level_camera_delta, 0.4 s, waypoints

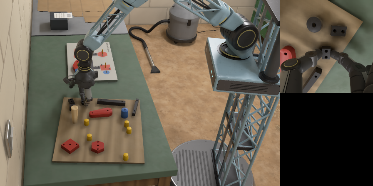R -173 1138 1401, 0 100 -1, -44 0 90, 18, tips 0 -22 176, 30 117 163, 0 19 178, -30 116 164. Base. Camera 2031, 5 61 79, 100 -9 0

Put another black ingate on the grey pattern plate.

R500488508500500500485t500504499i500497501m500496498r500496503 B500500500
